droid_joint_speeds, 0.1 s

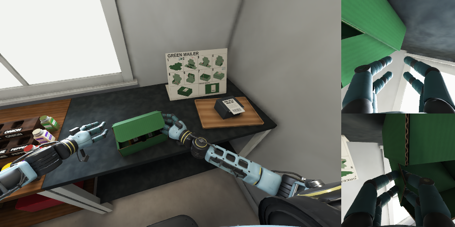R joints 5 38 -40 110 -53 -13 -3, 539 -88 128, 87 49 -6, -49 87 1, 0, tips 18 -5 129, 19 8 131, -19 8 132, -19 -5 130. L joints 48 70 -76 112 12 -11 -15, 557 192 132, 76 -51 -41, 44 86 -26, 22, tips 19 19 131, 19 -20 131, -19 -19 131, -19 19 131. Torso joints 712. Base. Head -15 47. Camera 130 -20 612, 66 -18 -73, -26 -97 0

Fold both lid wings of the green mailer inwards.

[-0.03, -0.03, 0.03, -0.02, -0.08, 0.03, 0.05, 1.00, 0.000, 0.000, 0.000, 0.000, 0.000, 0.000, 0.000, -0.006, -0.010, 0.000, 0.000, 0.000, 1.97, -0.53, -1.65, -0.31, 3.49, -0.36, -2.08, 0.80, 0.000, 0.000, 0.000, 0.000, 0.000, 0.000, 0.000, 0.000, 0.000, 0.000, 0.000, 0.000, 0.009, 0.000, 0.000, 0.00, 0.00, 0.00]
